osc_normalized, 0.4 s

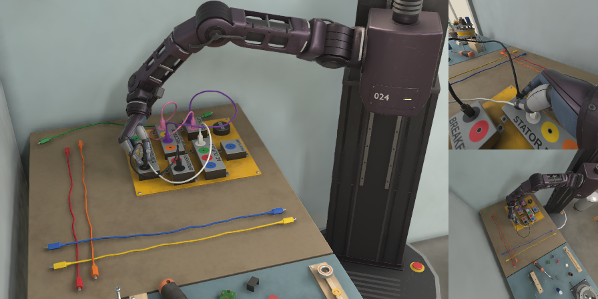R 343 -589 47, 36 54 -76, 82 -57 -2, 0, tips 15 32 104, 13 51 106, 6 38 52, -8 36 47, -18 35 43. Base. Camera 1417 -104 829, -81 -21 -55, -24 97 -1

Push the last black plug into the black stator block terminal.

[-0.003, 0.003, -0.025, 0.002, 0.003, -0.152, 0.99, 0.016, 0.087, -0.068, 0.025, -0.084, -0.075, 0.000, 0.000, 0.006, -0.005, -0.001, 0.005, -0.002, 0.000, 0.007, 0.000, 0.000, 0.000]
